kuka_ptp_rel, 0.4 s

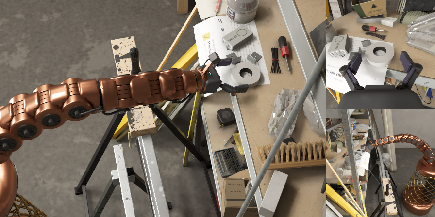R joints -1 17 -5 11 43 4 141, 941 155 1276, 93 25 -26, 26 -97 0, 96. Torso joints 644. Camera 627 -696 2397, 6 56 -83, 99 -12 -1

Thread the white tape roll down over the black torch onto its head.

PTP_REL {A1 -4.22, A2 2.49, A3 2.80, A4 -3.18, A5 -16.66, A6 1.52, A7 13.28}
